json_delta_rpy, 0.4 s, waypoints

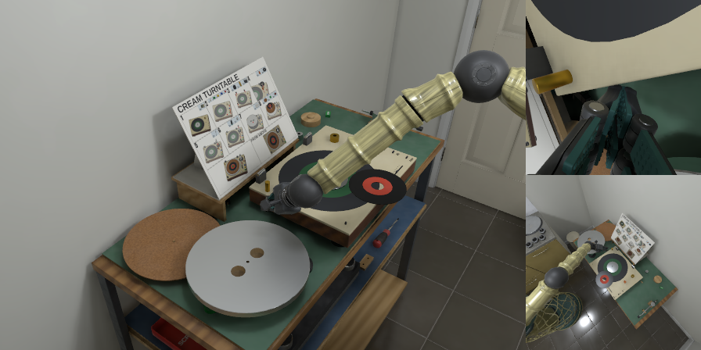R 1016 4 94, 65 -29 -71, -45 61 -66, 3. Base. Camera 415 934 1042, 45 -66 -60, -83 -55 -1

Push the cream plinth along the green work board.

{"arm": {"position": {"x": -5.5, "y": -35.6, "z": -3.3}, "rotation": {"roll": -0.9, "pitch": 0.4, "yaw": -1.5}, "grip": 0.05}, "base": {"forward": -0.1, "left": 0.0, "turn_left": -0.1}}
